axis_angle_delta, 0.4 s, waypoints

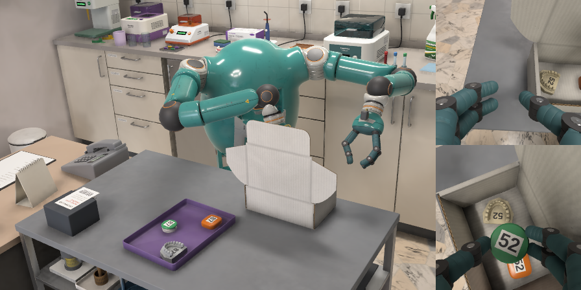R 567 -22 129, 37 16 -92, 42 -91 1, 39, tips 0 -29 146, 12 28 147, -12 28 147. L 626 168 164, 48 -47 -74, -69 -72 0, 24, tips 0 21 146, 12 -20 147, -12 -20 147. Base. Camera 1892 -422 853, -90 13 -41, 17 98 -7

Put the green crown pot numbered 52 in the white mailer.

right position: 0.1 0.2 -4.7; rotation: 0.80 -0.60 0.04 0.7; gripper: 2.5; thumb: 0.0 1.2 -0.3; index: 0.0 -0.9 -0.2; middle: 0.0 -1.0 -0.2
left position: 0.0 0.0 0.0; gripper: 2.4; thumb: 0.0 0.0 0.0; index: 0.0 0.1 0.0; middle: 0.0 0.0 0.0
base: 0.0 0.0 0.0
